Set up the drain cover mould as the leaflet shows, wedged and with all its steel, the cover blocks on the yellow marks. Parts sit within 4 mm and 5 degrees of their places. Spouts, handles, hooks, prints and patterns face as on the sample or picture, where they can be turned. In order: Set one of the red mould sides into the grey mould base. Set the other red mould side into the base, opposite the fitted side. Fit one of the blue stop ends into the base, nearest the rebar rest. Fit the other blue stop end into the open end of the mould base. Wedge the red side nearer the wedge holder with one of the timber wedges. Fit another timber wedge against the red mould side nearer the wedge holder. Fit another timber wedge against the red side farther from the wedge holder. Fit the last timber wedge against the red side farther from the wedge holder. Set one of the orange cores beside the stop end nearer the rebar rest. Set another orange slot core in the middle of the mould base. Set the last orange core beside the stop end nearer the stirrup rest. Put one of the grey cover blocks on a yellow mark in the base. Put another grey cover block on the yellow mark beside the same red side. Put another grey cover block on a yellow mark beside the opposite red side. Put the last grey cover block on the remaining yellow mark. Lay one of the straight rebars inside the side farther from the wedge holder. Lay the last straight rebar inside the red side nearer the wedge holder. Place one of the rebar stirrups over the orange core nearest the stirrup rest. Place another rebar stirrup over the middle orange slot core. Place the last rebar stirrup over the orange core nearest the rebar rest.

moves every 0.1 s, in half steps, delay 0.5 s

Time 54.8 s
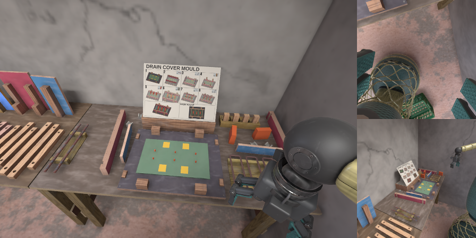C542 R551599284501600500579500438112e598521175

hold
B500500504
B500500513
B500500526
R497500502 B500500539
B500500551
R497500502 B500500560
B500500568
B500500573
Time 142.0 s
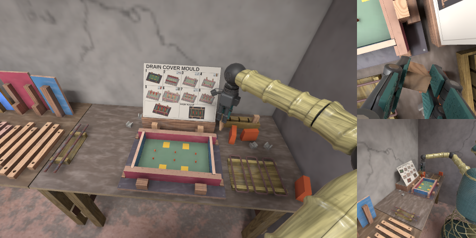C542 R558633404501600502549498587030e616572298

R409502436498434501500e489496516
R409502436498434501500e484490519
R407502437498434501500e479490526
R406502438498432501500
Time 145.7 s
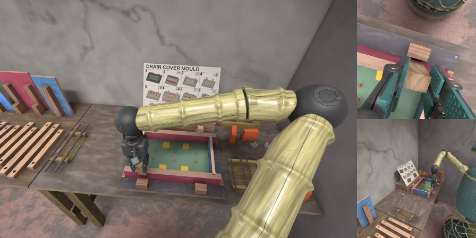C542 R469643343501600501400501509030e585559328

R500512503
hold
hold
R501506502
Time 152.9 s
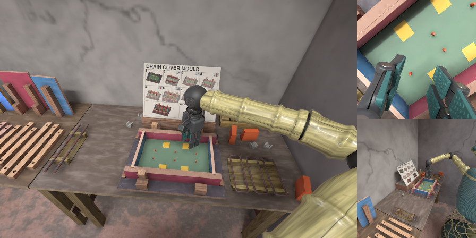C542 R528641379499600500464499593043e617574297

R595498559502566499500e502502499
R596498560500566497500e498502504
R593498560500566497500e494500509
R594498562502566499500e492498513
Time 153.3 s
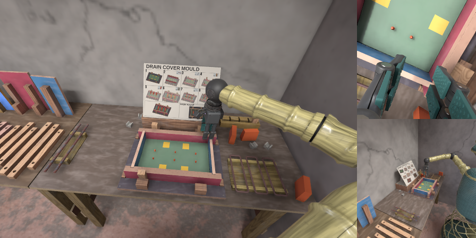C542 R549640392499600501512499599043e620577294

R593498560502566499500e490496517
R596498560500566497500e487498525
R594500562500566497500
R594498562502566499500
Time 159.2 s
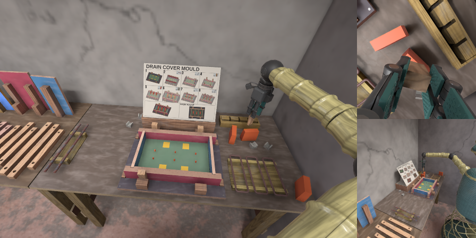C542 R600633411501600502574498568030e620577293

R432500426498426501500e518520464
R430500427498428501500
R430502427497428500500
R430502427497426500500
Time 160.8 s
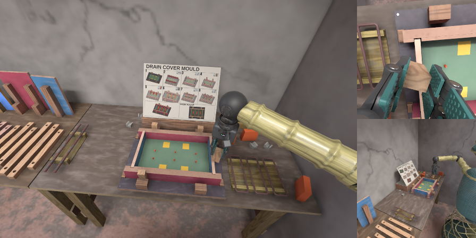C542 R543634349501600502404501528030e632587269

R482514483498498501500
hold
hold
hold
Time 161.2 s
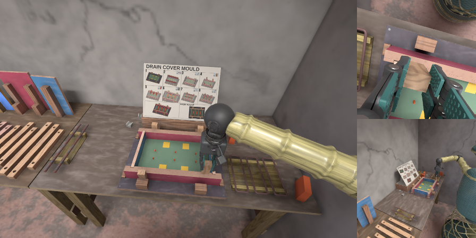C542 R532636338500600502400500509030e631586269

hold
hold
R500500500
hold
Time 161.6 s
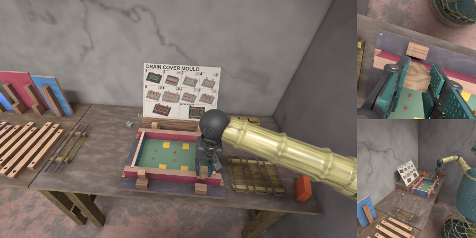C542 R531638337500600501400500509030e631585270

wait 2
R501508502
R502518503
R502530503
R501540502e502520503
R500542503
R500538503
R498534501
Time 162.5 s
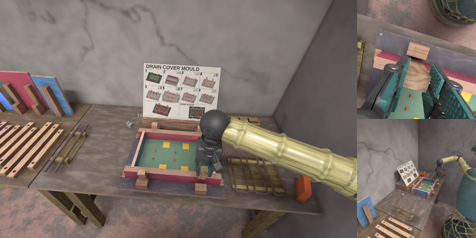C542 R531640337500600501400500509030e631586270

R498530501
R500516500
hold
R501506504
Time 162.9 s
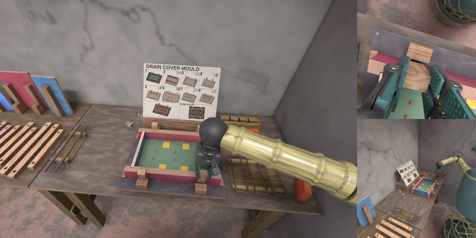C542 R532649338500600501400500509030e632589271

hold
hold
R498504501
R499502498500500500513
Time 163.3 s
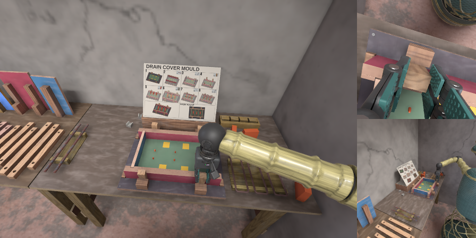C542 R531652337500600501400500509030e632590271

hold
R498498501
hold
hold
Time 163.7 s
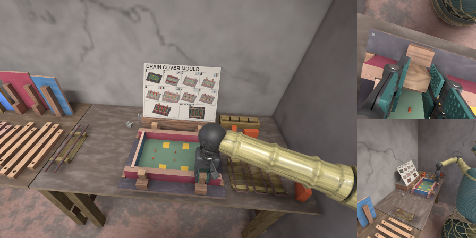C542 R531652337500600501400500509030e632590271

hold
R499492496
R498482494
R498474491
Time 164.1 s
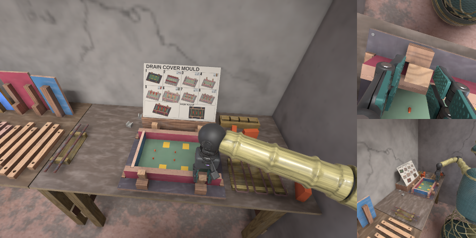C542 R531652338500600501400500509043e632590271

R499470488497500500500
R498476491
R498486494
R499494498
hold
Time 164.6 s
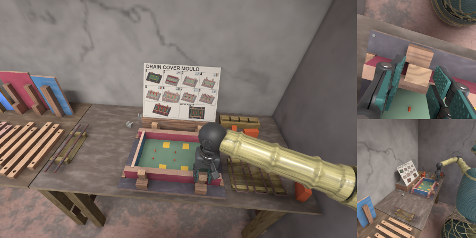C542 R531648336500600501400500509043e632590270

R500498500500500500470
hold
R499500498
hold
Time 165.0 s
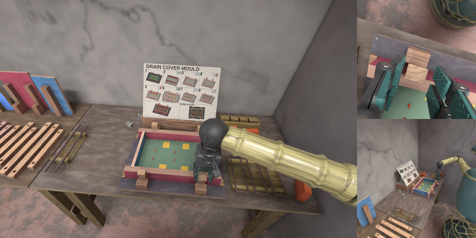C542 R531645335500600500400500509043e632589269

hold
hold
R498500501
R498502501
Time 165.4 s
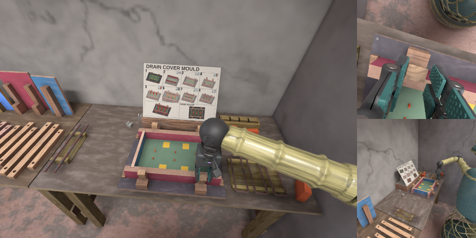C542 R531645335500600500400500509013e632589269

R498510501
R500516500
R500518500
R500518503
R499524506
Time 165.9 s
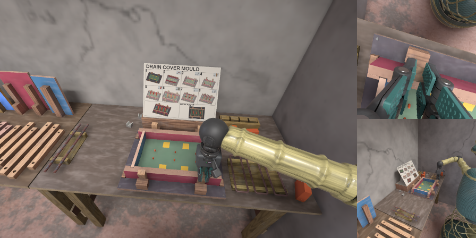C542 R531645335500600500400500509013e632589269

R500532510
R500540513
R500544513
R502544509
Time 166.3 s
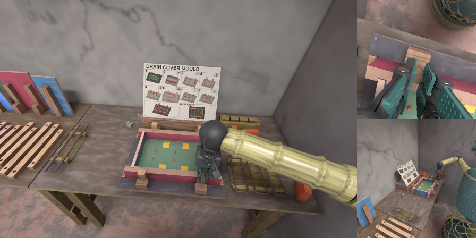C542 R531647335500600501400500509013e632590269

hold
hold
hold
hold
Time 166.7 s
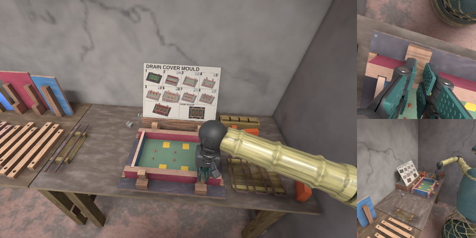C542 R531648337500600502400500509013e632589270

hold
R501534504
R501540504
R501544504
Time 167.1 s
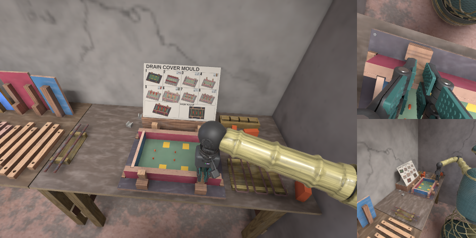C542 R531649337500600501400500509013e632589271

R502546506
hold
R502540503
hold
hold
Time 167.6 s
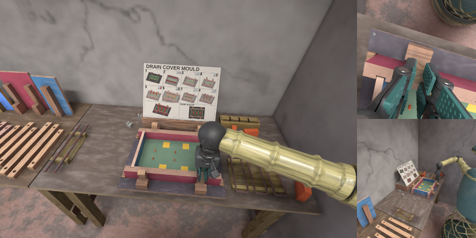C542 R531651338500600502400500509013e631589271

R502524503
R502510503
R502494503e500506503
R501480502
R498480501
R497490500
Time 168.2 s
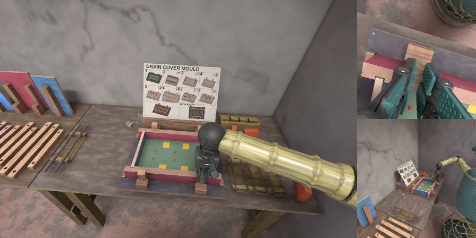C542 R531651338500600502400500509013e631589271

hold
hold
hold
hold
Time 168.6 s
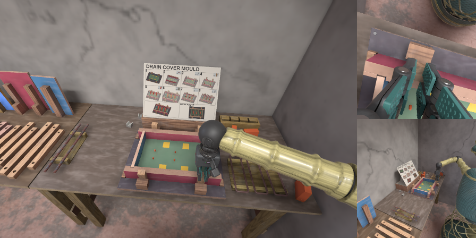C542 R532648338500600500400500509013e631590271

R502490506500500500535
R510480513
R525476533
R539476555500502500500
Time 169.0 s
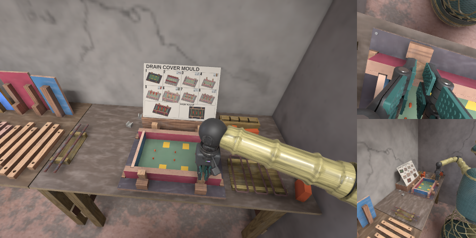C542 R532648338500600500400500509013e631589271

R553482573500506500500
R560488583502508499500
R562492586502508499500
R562496586502508499500
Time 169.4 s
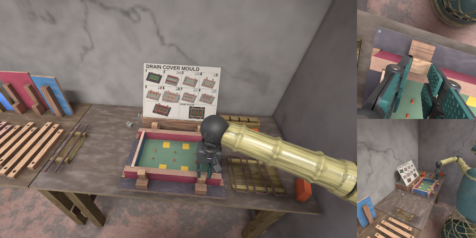C542 R534644342500600500400500509049e631589271

R561498587502508499500
R562500589502508499500e491494527
R564500587502508499500e490498530
R562500586502506499500
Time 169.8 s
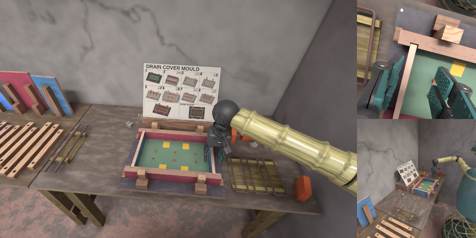C542 R547641359499600500401499514048e631588272

R562500586503506498500
R562502589503508498500
R562504589503508498500
R564510587503508498500
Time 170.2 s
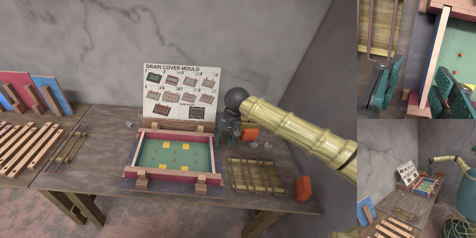C542 R561641377499600500402499520048e629586278

R556518578502506499500e480496543
R549524568502504499500e481504542
R534530552e485508534
R524534535
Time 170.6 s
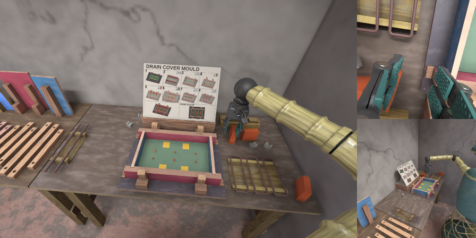C542 R576641398499600501403499525048e625583286

R512528519
R503520508502502499500
R498510501
hold
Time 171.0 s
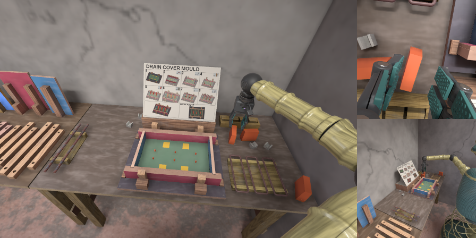C542 R585646410499600500404499528048e621583295

hold
hold
hold
R497510500
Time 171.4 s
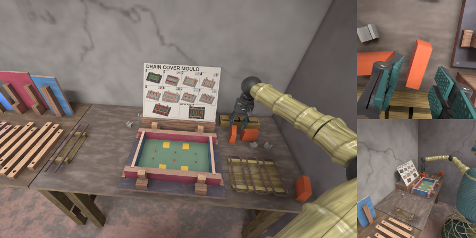C542 R587651413500600501404499529048e620584297

R494520499499498498500
R493528500
R494530502
R497548500
R499560498e504524505
R500550500
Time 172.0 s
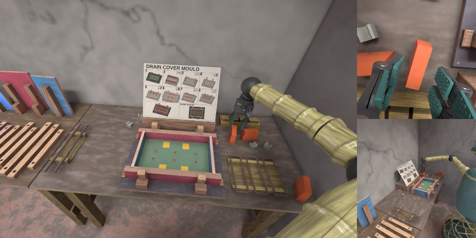C542 R586653413500600501404500528048e620584297

R500526500
hold
R499500498
R500500500502500499473
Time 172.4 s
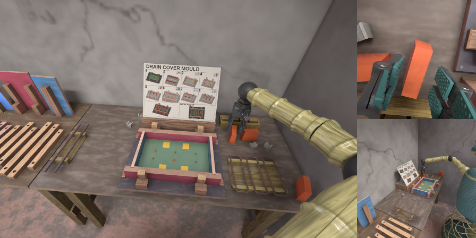C542 R586661413501600500404500528048e620587299

hold
R499498498500500500500
hold
hold
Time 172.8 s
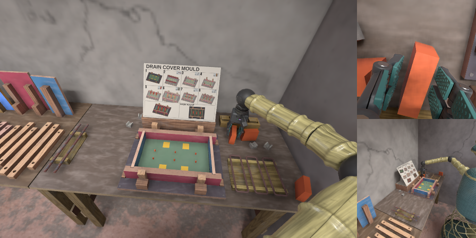C542 R586666413500600501404500528048e620589299

hold
hold
R497498500500500500504
R497496500
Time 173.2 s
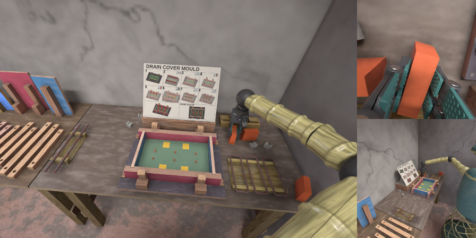C542 R586666413501600501404500528028e620589299

hold
hold
hold
hold
R499484498
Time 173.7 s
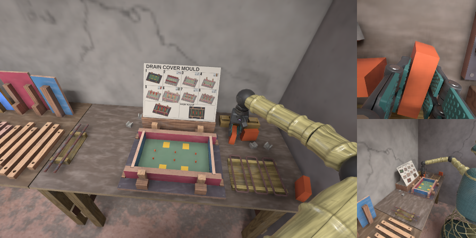C542 R586666413500600501404500528028e620589299

R499466498
R496438498
R489414498
R477402492500498500500e497474492
R463398488e495474496
R446408481500496500500
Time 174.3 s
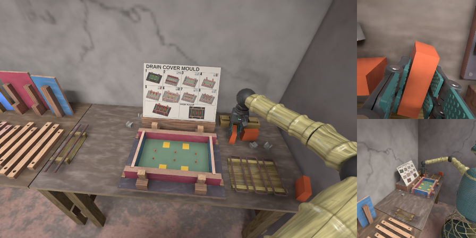C542 R586663413500600501404500528028e620588298

R428420477
R411440472499496498500
R400458470497494500500e486476511
R395478467498494501500e486484515
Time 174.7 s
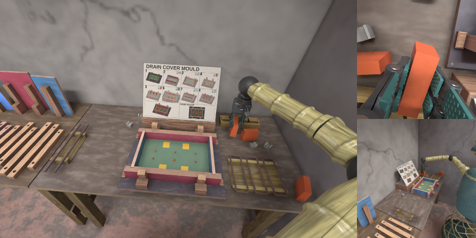C542 R580642411500600502404500527028e620582297

R395490467498494501500e485484516
R395494467500494500500e481482522
R392498466500494500500
R392500466500496503500
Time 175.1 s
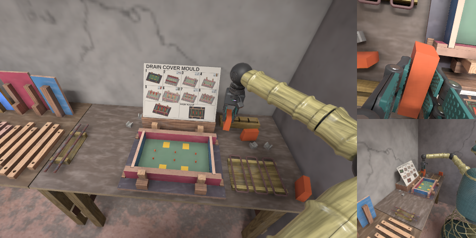C542 R564631406501600501403501524028e617575298

R392498466500496503500
R393498468498496501500e468478534
R392500466498494501500e463482541
R393502465498494501500e460478540
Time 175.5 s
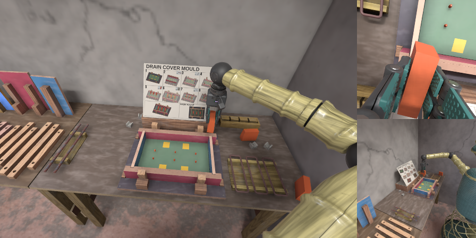C542 R539630398501600502402501519028e613571302

R395500467500496500500e457474540
R395504467501496502500e451476542
R395512467500494500500e448478544
R399526469498494501500e446486548
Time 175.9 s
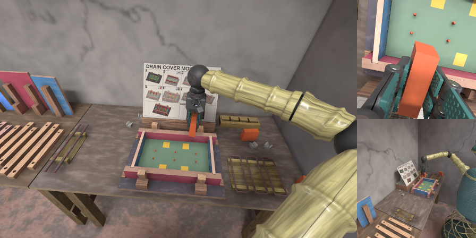C542 R516630391501600501401501515028e606566309

R405542471498496501500e447492550
R425558477500496503500e458506544
R444568482e465514539
R467564490e477520530
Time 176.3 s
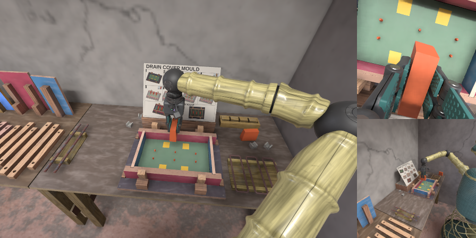C542 R496632385501600501401501512028e596561319

R485554496500500500500e488520521
R496538498
R499524498
hold
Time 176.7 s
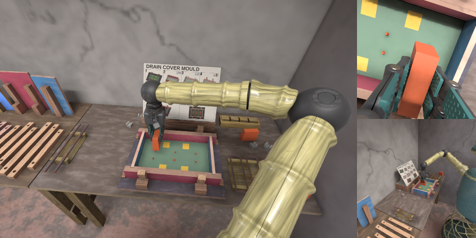C542 R480643380500600501400500509028e585561329

hold
R500498500
hold
hold
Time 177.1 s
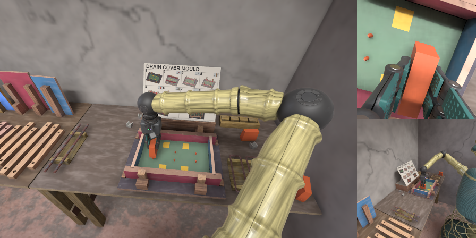C542 R477653379500600501400500509028e584564332

hold
hold
R500500500
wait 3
R497508500
R494520499
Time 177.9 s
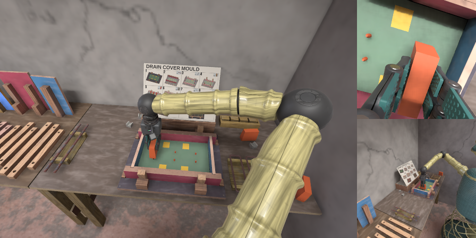C542 R478653379500600501400500509028e584564332

R494528499
R496528498501498502500
R499520498
R500512500e502512503
R500504500
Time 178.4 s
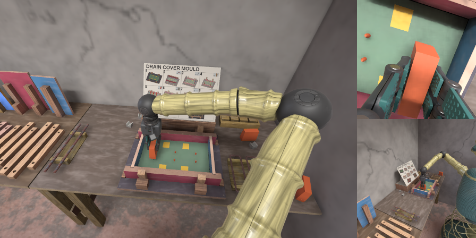C542 R477656379500600501400500509028e583565333

hold
hold
R499502498500500500512
hold
